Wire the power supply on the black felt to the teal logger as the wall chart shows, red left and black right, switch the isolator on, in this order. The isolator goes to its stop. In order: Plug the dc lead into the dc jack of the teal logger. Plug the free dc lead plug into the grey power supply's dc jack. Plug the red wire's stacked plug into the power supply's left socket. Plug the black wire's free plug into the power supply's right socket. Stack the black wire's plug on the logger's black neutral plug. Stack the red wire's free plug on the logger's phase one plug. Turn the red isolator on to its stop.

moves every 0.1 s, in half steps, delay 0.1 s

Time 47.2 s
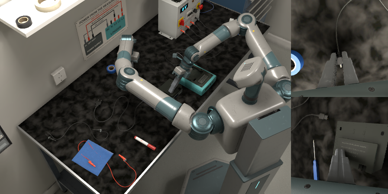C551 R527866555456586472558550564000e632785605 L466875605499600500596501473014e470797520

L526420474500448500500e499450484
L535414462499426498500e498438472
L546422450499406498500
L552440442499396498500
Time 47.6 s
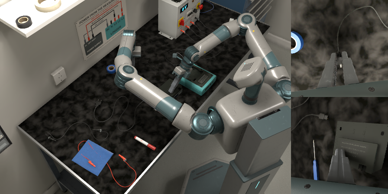C551 R527866555456586472558550565000e632785605 L471862600500600500599500511014e469787515

L558470431499394498500
L561496426499398498500
L566516423499408498500
L572522424499422498500
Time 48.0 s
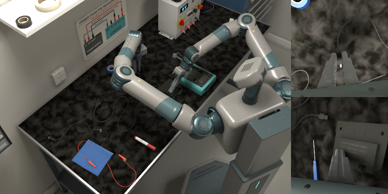C551 R527866555456586472558550565000e632785605 L480859588500600500577500564014e465781505

L576520423499434498500e490478463
L579514427499444498500
L576510431496452498500
L569510438498458497500
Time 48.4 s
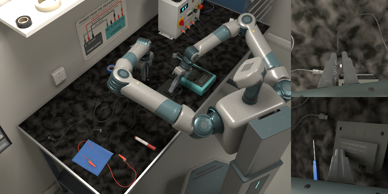C551 R527866555456586472558550565000e632785605 L493862576500600500550500587014e464777498

L554508450499468498500
L539504465499476498500
L523502480
hold
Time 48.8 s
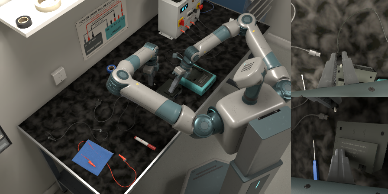C551 R527866555456586472558550565000e632785605 L501863569501600500535500594014e463776496

hold
hold
hold
L502514499
L502532499501498502500
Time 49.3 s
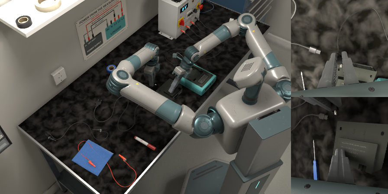C551 R527866555456586472558550565000e632785605 L501863569501600499535500594014e463776496

L501552497
L501558497
L504550495
L507534493
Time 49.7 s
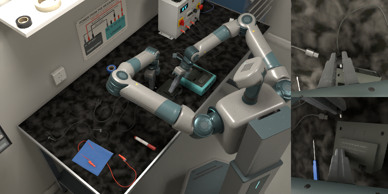C551 R527866555456586472558550565000e632785605 L501872569500600499534500594014e462780497

L511518491
L514508488
L514502488
L509500489e503494501
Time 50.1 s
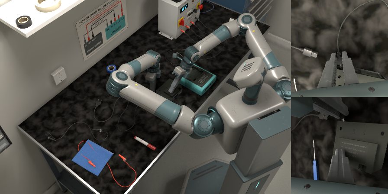C551 R527866555456586472558550565000e632785605 L503875567500600500534500594014e462781498

L503498491
L500498493500502500500
L501498494500512500500
L503498498500526500500
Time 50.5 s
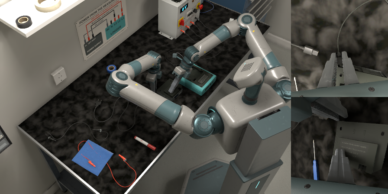C551 R527866555456586472558550565000e632785605 L503875566500600500535500594014e462780497

L508498502500542500500
L509498503498552501500
L511498502498542501500
R502516499 L510498501497526499500
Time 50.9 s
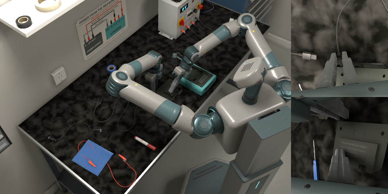C551 R527866555456586472557550565000e632785605 L504875567499600500557500582014e462781498

L509498499499512498500
L506498498
hold
hold
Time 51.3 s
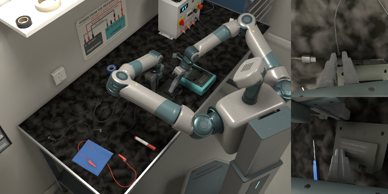C551 R527866555456586472557550565000e632785605 L505875568500600500561500579014e462782498

L508498495
L512498490
L516498487
L517498486
L516498487
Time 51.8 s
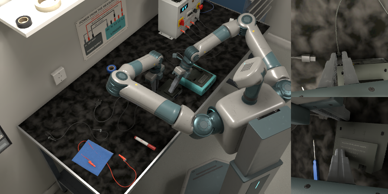C551 R527866555456586472558550564000e632785605 L505875567499600501561500579014e462781498

hold
hold
hold
L506498498
L501498502
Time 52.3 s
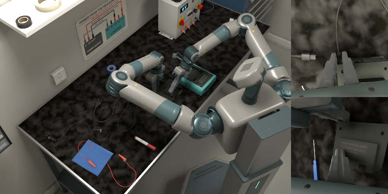C551 R528866555457586472557550565000e632785605 L506875566499600501561500579014e462781498

L499498503
hold
L499498503
hold
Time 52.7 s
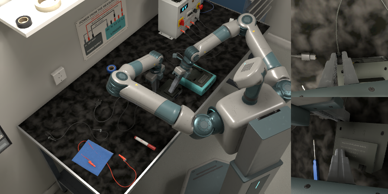C551 R528866555456585472557550565000e632785605 L506875566500600500561500579014e462782498

hold
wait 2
L501498502501500502507
hold
L501492502501500502510
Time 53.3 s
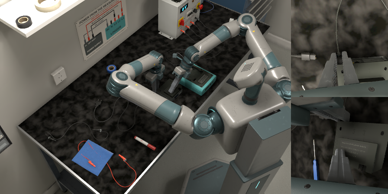C551 R528866555456585472557550565000e632785605 L506875566500600500561500579014e462782499

L501484502500500500504
L499472503500500500496e505482497
L495456503
L488442508
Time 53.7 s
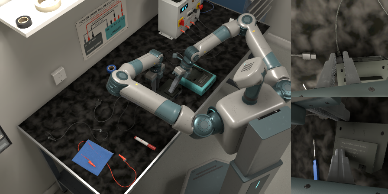C551 R528866555456585472557551564000e632785606 L505871567500600500561500579020e463779498

L477432515500502500500
L465434509500514500500
L453444488500530500500
L450462449500550500504
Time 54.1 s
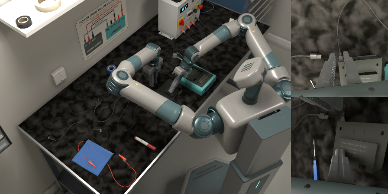C551 R528866555456585472557551564000e632785606 L500861568500600500566500575020e462776494

L450476409500572500500
L453488378500588500503e456532375
L455496359500598500500e458544360
L457498354498600501503e464554354
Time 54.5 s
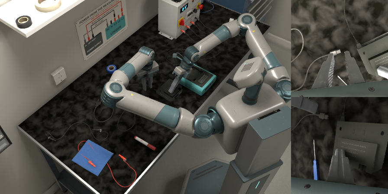C551 R528866555456585472557550564000e632785606 L492858551500600501593500537027e455781474

L457500351498602501500e472564348
L457500351498602501500e483572346
L459500350498602501500
L459500350498602501505
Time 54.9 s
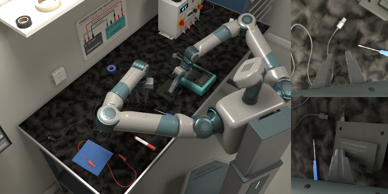C551 R528866555456586472557550565000e632785606 L484858526500600501598500479030e451793447

L459500350497602499500
L459500350497602499503
L459500350496602501500
L462500362497592502503
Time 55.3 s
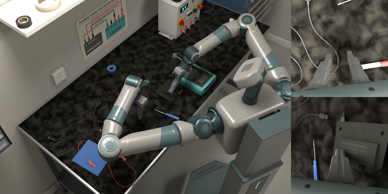C551 R528866555456586472557550565000e633785606 L477858501501600502569501428038e455812421

L470500388497576502500
L475500411498560501500
L479500425497552499500
L480500427497550499503e536534443
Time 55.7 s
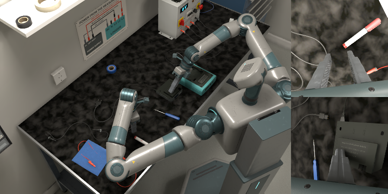C551 R528866555456585472557550565000e633786606 L472858484501600502535501406041e462826407

L478500419497556502500e547510426
L474500409497562502500e557500412
L471504402498570501503e569500404
L471514397498580501500e575510407
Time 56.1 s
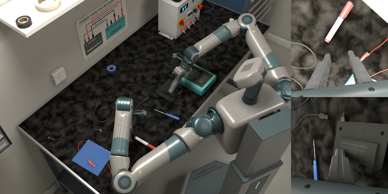C551 R528866555456585472557550564000e633785606 L468858470501600501501501400047e471829394

L471526402498588501500e576512416
L477540414498592501500e578498418
L481544431498584501503e571476427
Re491500497 L487538451498566501500e558460443
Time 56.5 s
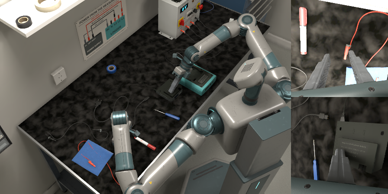C551 R528866555456586472557550564000e633786606 L463864455501600500453501412050e484829379

L492528467499546503500e543460460
hold
hold
hold
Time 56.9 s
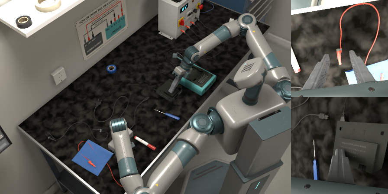C551 R528866555456585472557550564000e632785605 L462868451500600500436500423050e489824374

hold
R500518500 L503506501500500500494
L503516501500500500482e507484493
L504530502e509472492
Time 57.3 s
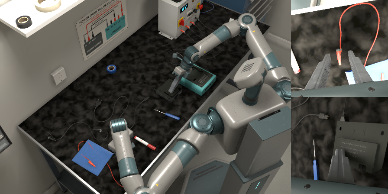C551 R528866555456585472558550564000e632785606 L462869451500600500436500423032e490823374

R499520498 L505540504e511462491
L505540504
L504534502
L503526501
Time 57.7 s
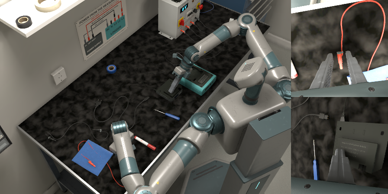C551 R528866555456585472557550564000e632785606 L463875451500600499436500423032e491819373

L500516500500500500497
L500508500
hold
hold
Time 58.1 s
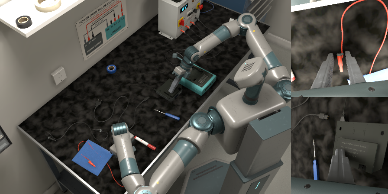C551 R528866555456586472558550564000e632785606 L463878451500600500436500423029e491819372

hold
L502500499500500500471
hold
hold
hold
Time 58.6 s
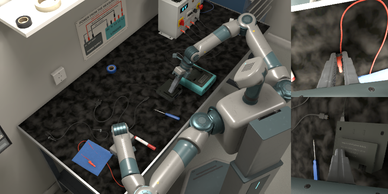C551 R528866555456586472558550564000e632785606 L463878451500600500436500423015e491819372

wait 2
L500490500
L501478502
L502452506500494500500
Re492506498 L505426511502488499500e490460507
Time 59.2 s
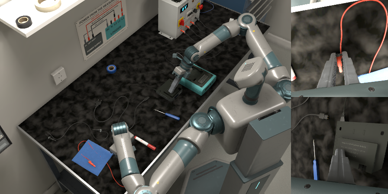C551 R528866555456586472558550564000e632785606 L463876451500600500436500423015e491818372

L509400521502476499500e484434513
L514380532503466498500e480414520
L516368542503458498500e473418528
L516366547505452497500e465434538
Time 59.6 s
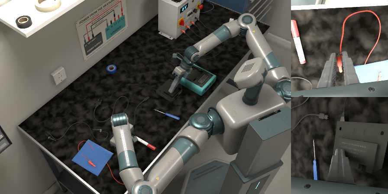C551 R528866555456586472558550564000e632785605 L465856456500600501450501413015e488806375

L509376557505450497500e460434545
L494392567505448497500e449446557
L472420585505448497500
L450448602508448497500
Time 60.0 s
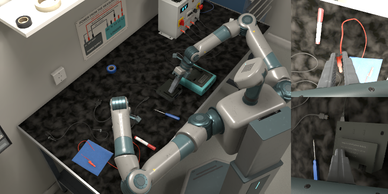C551 R528866555456586472558550564000e632785605 L464837466501600504478504403015e480797385

L433474616507446500500
L421490624507446500500
L429500628506446501500e401572637
L444508630507446503500
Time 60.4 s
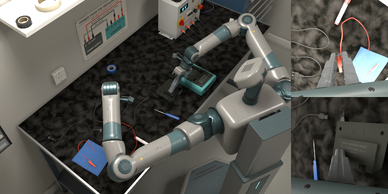C551 R528866555456586472558550564000e632785605 L452834486500600508509508401015e464802405

L473514626507450503500
L499518618505454504500e444570630
Re490504499 L520522614505456504500e458550618
Re489506498 L536526620505454504500e467536620
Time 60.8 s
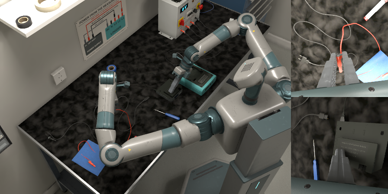C551 R528866555456586472558550564000e632784605 L450837506496599510536511407015e453814427

L547530630505450504500e471528627
L554532637505448504500e476518635
L557534637507448503500e484504632
L559534636507448503500e490484624
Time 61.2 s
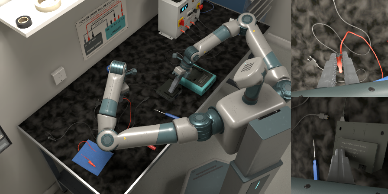C551 R528866555456586472558550564000e632784605 L458843528491599510561513422015e449818450

Re489508498 L557534635505448504500e498464621
L556534636506448506500e505448621
L556534636506448506500e513442625
L555534634506448506500e521450630
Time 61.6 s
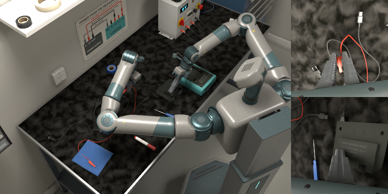C551 R528866555456586472558550564000e632784605 L468849551486599509581517444015e449811471

L555534634506446506500e531454638
L555536634503446505500e541466646
L555536634503446505500e550480649
L556536633503448505500e561476647
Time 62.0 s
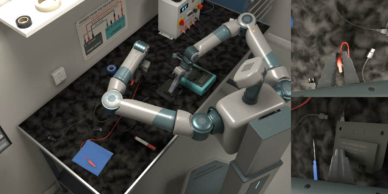C551 R528866555456586472558550564000e632784605 L477854574480598504594520472015e455804495

L557536627504448507500e568480640
L560532614503448508500e574484631
L563530585502448506500
L566526543502450506500e553492577
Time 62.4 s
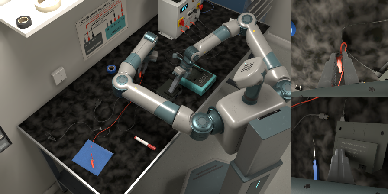C551 R528866555456585472558551564000e632784605 L487860593476597498597524501015e467801517

L569520500502450506500e537484550
L573514462501452504500e523468523
L574512442499454503500e517460511
L571510434498456504500
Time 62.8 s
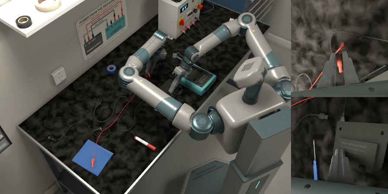C551 R528866555456585472557551564000e632784605 L499863590474596492592527528015e472797523

L563510439497460502500
L547506452497470502500e511486509
L531504467497480499500e509486506
L517502482
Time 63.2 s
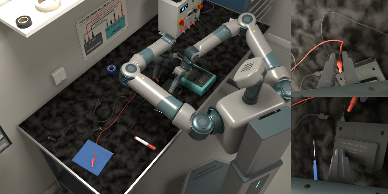C551 R528866555456585472557551564000e632784605 L507864582474596487585529544015e473794524

hold
L501500497500498500500
hold
hold
hold
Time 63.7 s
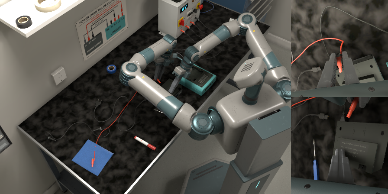C551 R528866555456585472557551564000e632784605 L508865581475596485583529547015e474792524

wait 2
L498516497
L493532493500498500500
L488550489
L487554487502496499500
